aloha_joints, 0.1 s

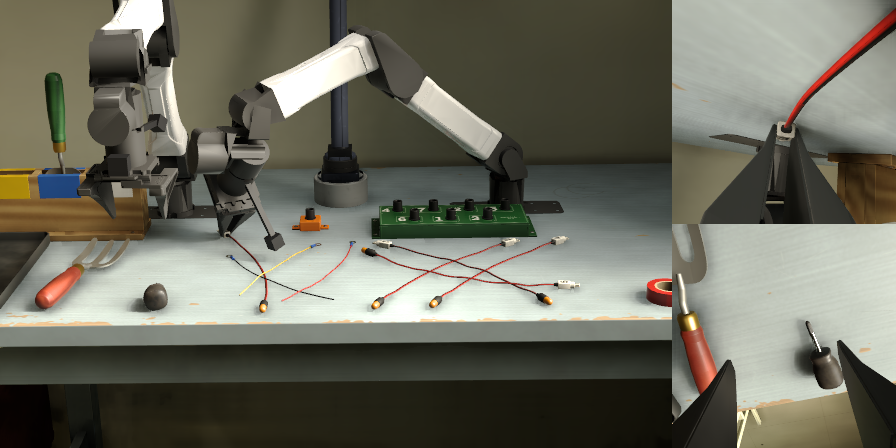R joints 1 26 74 81 90 3, 398 -294 118, -2 0 -100, 5 100 0, 75. L joints 64 51 60 60 45 -80, 197 -192 14, -59 -40 -70, 54 -84 2, 11. Camera 1989 55 655, -94 -3 -33, -2 100 -2
[1.122, 0.898, 1.041, 1.055, 0.783, -1.395, 0.14, 0.010, 0.448, 1.290, 1.420, 1.573, 0.058, 1.00]

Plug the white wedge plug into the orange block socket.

[1.122, 0.898, 1.037, 1.064, 0.783, -1.381, 0.08, 0.010, 0.448, 1.290, 1.420, 1.573, 0.058, 1.00]
